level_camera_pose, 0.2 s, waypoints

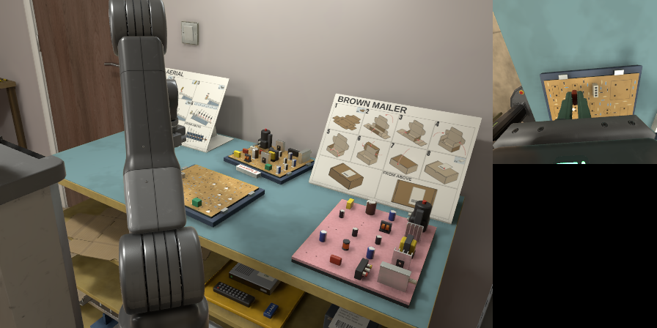R -217 496 1074, 0 100 0, 60 1 80, 9. Base. Camera 568, 1 41 91, 100 -3 0
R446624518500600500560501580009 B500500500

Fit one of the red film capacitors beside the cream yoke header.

R446624518500600500559501580006 B500501500
